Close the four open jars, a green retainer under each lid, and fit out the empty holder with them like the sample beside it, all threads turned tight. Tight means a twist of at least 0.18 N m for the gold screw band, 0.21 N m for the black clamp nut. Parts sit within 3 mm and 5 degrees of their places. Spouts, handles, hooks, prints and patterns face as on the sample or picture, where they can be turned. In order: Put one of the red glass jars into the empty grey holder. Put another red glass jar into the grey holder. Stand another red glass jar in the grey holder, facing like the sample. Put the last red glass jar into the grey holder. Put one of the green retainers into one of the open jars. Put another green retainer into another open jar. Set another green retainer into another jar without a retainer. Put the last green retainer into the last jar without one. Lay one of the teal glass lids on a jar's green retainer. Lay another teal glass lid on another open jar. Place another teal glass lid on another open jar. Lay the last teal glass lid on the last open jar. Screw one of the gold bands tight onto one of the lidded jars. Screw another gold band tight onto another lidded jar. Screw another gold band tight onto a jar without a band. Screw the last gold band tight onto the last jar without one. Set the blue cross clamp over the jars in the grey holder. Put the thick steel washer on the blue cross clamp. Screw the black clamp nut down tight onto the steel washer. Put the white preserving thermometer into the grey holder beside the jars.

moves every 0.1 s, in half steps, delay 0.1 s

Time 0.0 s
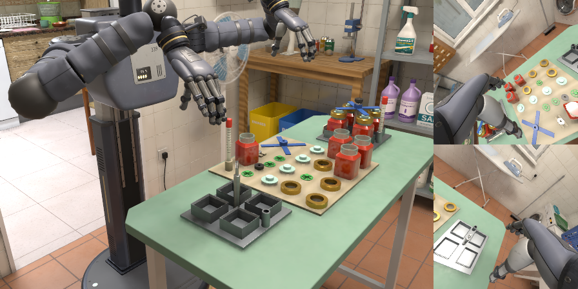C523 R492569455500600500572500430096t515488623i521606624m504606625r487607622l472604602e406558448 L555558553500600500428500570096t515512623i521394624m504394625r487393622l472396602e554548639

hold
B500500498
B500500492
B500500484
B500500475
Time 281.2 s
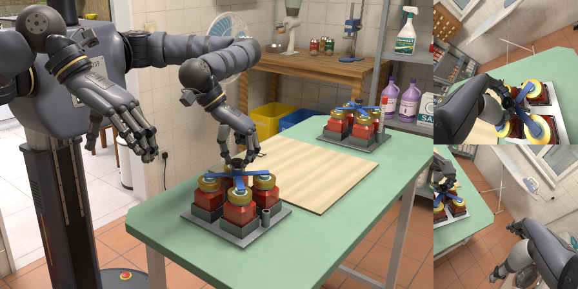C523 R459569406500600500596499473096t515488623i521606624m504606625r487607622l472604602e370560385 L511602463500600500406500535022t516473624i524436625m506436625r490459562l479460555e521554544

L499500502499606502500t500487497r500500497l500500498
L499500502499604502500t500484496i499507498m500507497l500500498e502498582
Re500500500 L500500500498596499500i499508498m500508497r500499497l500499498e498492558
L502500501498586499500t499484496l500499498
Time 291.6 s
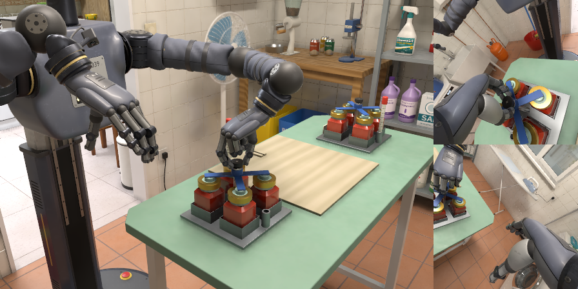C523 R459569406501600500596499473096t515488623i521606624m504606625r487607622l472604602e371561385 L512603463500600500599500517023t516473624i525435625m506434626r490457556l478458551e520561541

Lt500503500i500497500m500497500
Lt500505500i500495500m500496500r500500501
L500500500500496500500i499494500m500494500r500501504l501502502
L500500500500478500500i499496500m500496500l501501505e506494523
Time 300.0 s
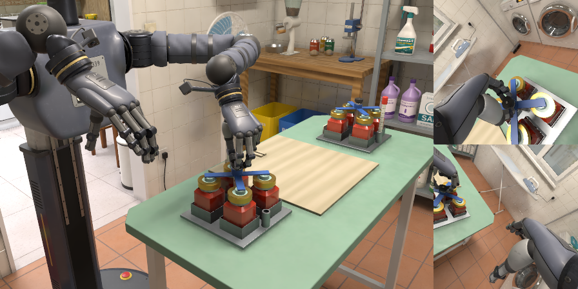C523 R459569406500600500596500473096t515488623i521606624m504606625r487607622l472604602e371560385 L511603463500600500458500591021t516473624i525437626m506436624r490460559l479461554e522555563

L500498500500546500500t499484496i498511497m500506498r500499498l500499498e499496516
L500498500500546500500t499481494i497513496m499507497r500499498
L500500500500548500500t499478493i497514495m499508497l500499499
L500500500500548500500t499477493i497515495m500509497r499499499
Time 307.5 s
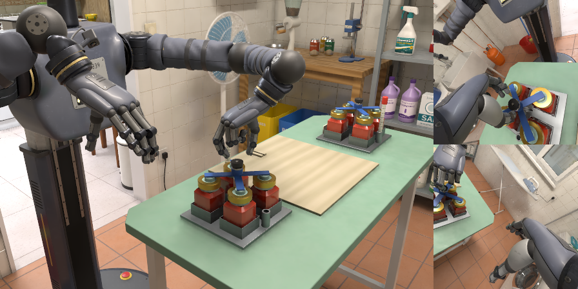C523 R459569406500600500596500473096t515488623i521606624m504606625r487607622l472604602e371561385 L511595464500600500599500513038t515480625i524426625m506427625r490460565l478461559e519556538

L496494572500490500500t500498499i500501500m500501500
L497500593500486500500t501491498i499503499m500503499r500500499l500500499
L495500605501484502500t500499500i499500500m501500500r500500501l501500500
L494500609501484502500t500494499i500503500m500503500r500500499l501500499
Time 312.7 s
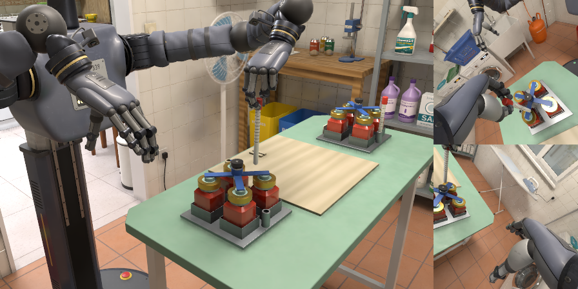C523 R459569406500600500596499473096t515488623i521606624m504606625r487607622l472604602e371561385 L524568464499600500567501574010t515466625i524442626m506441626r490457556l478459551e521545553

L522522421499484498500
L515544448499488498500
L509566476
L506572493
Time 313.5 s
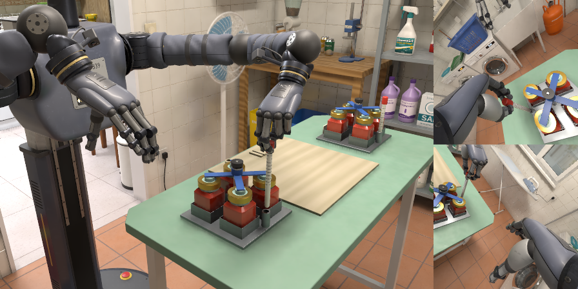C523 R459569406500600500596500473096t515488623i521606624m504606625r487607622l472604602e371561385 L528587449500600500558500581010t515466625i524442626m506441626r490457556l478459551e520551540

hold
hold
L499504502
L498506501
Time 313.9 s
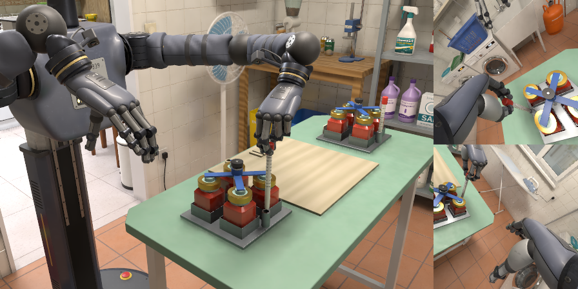C523 R459569406500600500596499473096t515488623i521606624m504606625r487607622l472604602e371561385 L528588449500600500558500581010t515466625i524442626m506441626r490457556l478459551e520551540

L498506499
L500506500
L500506500
L500506500
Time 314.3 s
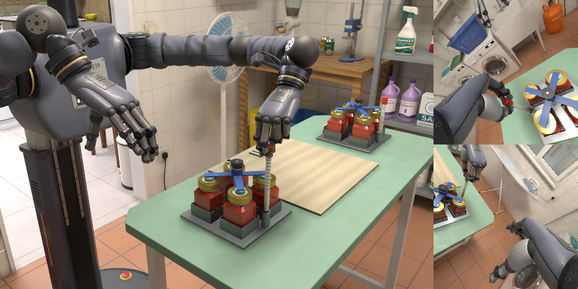C523 R459569406500600500596499473096t515488623i521606624m504606625r487607622l472604602e371561385 L528589449500600500558500581010t515466625i524442626m506441626r490457556l478459551e520552540

L500506500
L499504502
L499502502
hold
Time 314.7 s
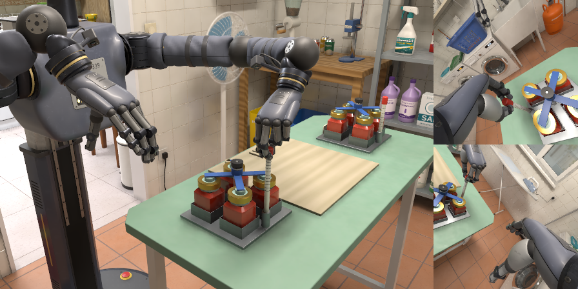C523 R459569406500600500596499473096t515488623i521606624m504606625r487607622l472604602e371561385 L528590449500600500558500581010t515466625i524442626m506441626r490457556l478459551e520553540

L500500500
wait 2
L499504502
L499508502
L499512502
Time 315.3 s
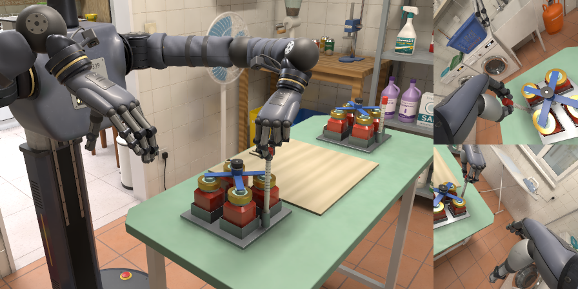C523 R459569406500600500596499473096t515488623i521606624m504606625r487607622l472604602e371561385 L528591449500600500558500581010t515466625i524442626m506441626r490457556l478459551e520554540

L500514500
L500516500
L500516500
L499516502
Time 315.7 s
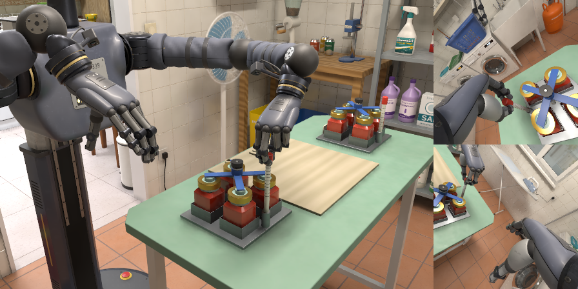C523 R459569406500600500596499473096t515488623i521606624m504606625r487607622l472604602e371561385 L528594449500600500558500581010t515466625i524442626m506441626r490457556l478459551e520555540

L499516502
L500516500
L500514500
L500512500
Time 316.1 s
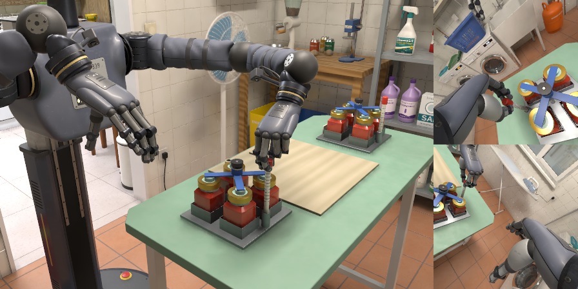C523 R459569406500600500596499473096t515488623i521606624m504606625r487607622l472604602e371561385 L528598449500600500558500581010t515466625i524442626m506441626r490457556l478459551e520557541

L500508500
L500504500
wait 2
Lt502490497m500505498
Lt502492497i498506498m500504498
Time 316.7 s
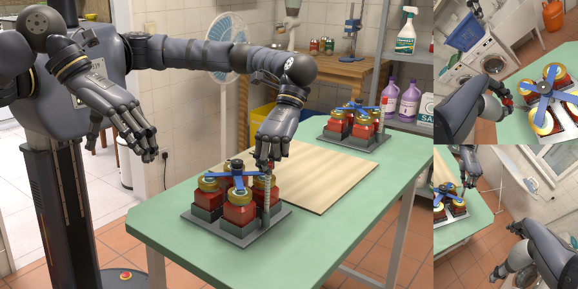C523 R459569406500600500596499473096t515488623i521606624m504606625r487607622l472604602e371561385 L528599449500600500558500581010t515466625i524442626m506441626r490457556l478459551e520558541

Lt502493498i498505499r500500501l501500501
Lt501494498i499504499m500503499r500501502l501500502
Lr500501503
Lt500494499m500502500l500501502
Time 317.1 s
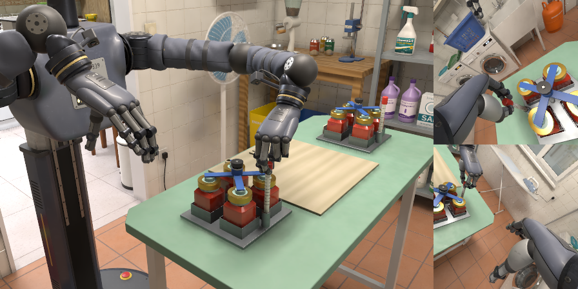C523 R459569406500600500596499473096t515488623i521606624m504606625r487607622l472604602e371561385 L528599449500600500558500581011t516467625i524442626m506441625r490457557l479459552e520558541

Lt500496499i499503499m500501499
Lt500498500i500501500m500501500r500500499l500500499
Lt500501500i500499500m500499500
Lt500502500i500498500m500498500
Lt500503500i500496500m500496500
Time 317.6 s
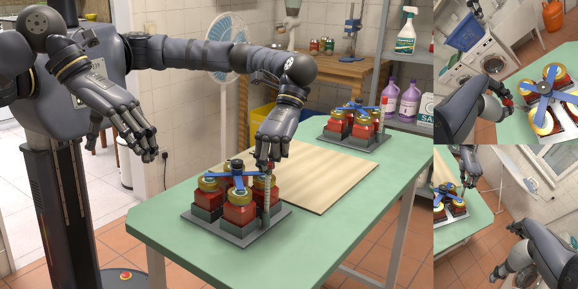C523 R459569406500600500596499473096t515488623i521606624m504606625r487607622l472604602e371561385 L528599449500600500558500581013t515469625i524442626m506440626r490458558l478459552e520558541

Lt500504500i500495500m500495500
Lt500505500i500491500m500493500r500500502l501501502
Ll501503503
Li500496499r500502506l500501505
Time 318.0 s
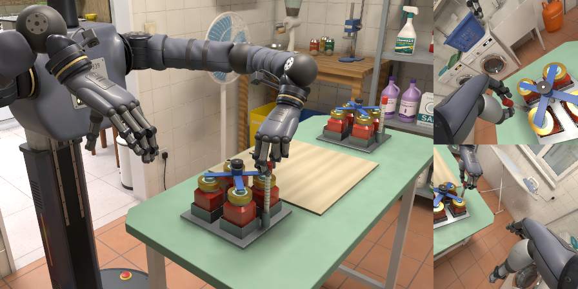C523 R459569406500600500596499473096t515488623i521606624m504606625r487607622l472604602e371561385 L528599449500600500558500581022t515473625i524436626m506435626r490458558l478459552e520558541

hold
Lr500501505l500500503
hold
Ll500500502
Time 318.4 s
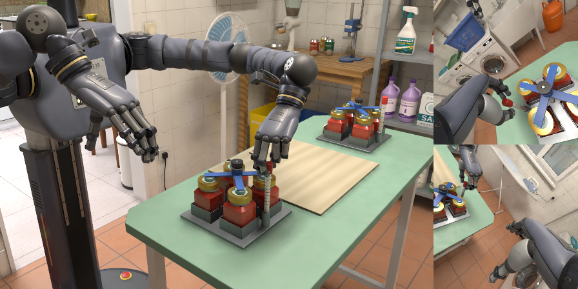C523 R459569406500600500596499473096t515488623i521606624m504606625r487607622l472604602e371561385 L528599449500600500558500581028t515475625i524432625m506432626r490460564l478461557e520558541

Lt500499499r500500501l500500502
hold
hold
hold
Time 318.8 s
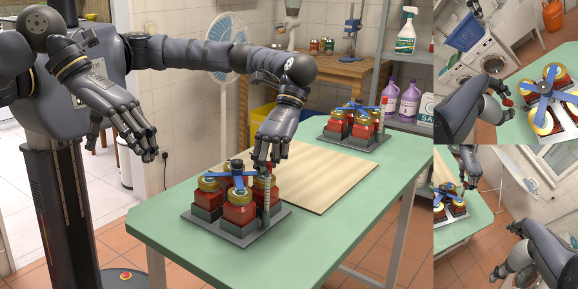C523 R459569406500600500596499473096t515488623i521606624m504606625r487607622l472604602e371561385 L528599449500600500558500581027t515474624i524432625m506432626r490460566l478461560e520558541

hold
L500494500
L500488500
L499474502
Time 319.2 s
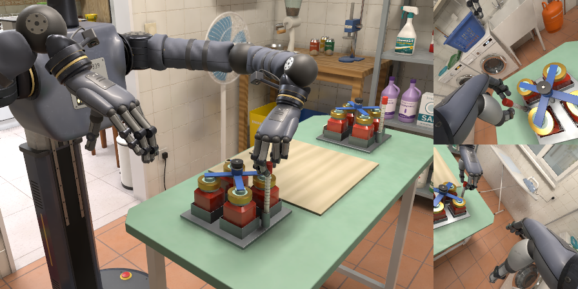C523 R459569406500600500596499473096t515488623i521606624m504606625r487607622l472604602e371561385 L528599449500600500558500581027t515474624i524432625m506432626r490460566l478461560e520558541

Re502500501 L499458502t500505500i500495500m500495499e500474500
L498442501t500514500i500487500m500487499e500466500
L495436505t500516500i500485500m500485500e499464502
L488436513
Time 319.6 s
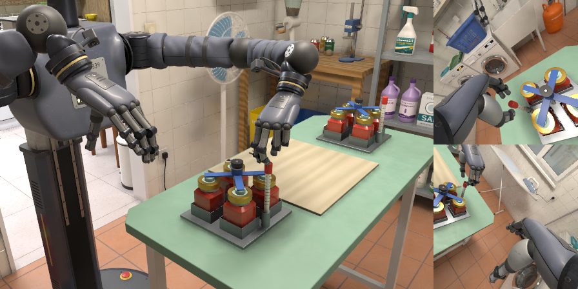C523 R459569406500600500596500473096t515488623i521606624m504606625r487607622l472604602e371560385 L528591449500600500558500581037t515479624i524427625m506427625r490460566l478461560e520553541

L481442524
L474454534
L470470541
L467488545
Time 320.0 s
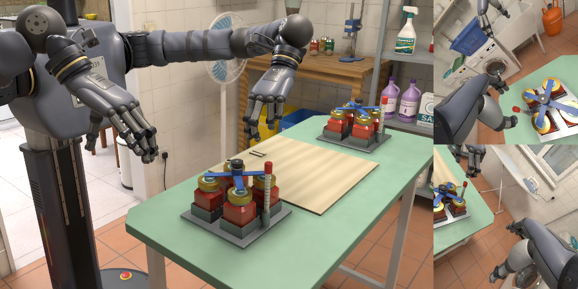C523 R459569406500600500596500473096t515488623i521606624m504606625r487607622l472604602e371560385 L523578455501600499558500581059t515491624i524416625m506416625r490460566l478461560e521547548

L465496544
L465500542
L465500542e500498550
L469500537e499496541
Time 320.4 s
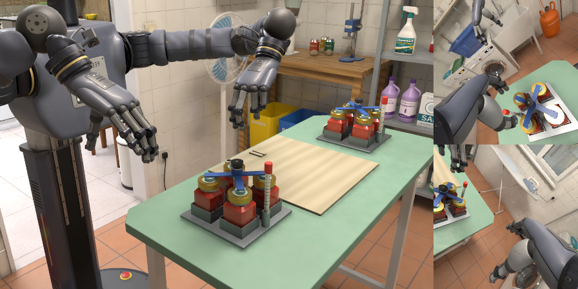C523 R459569406500600500596500473096t515488623i521606624m504606625r487607622l472604602e371560385 L516576463501600499558500581059t515491624i524416625m506416625r490460566l478461560e522548557

L475500530e498500535
L484500520
L493500510
hold
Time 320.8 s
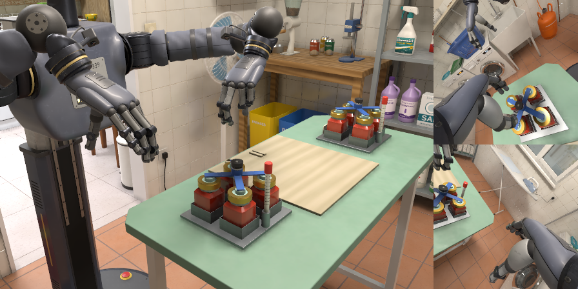C523 R459569406501600500596499473096t515488623i521606624m504606625r487607622l472604602e371561385 L511577470501600499558500581059t515491624i524416625m506416625r490460566l478461560e522547564

hold
hold
hold
hold
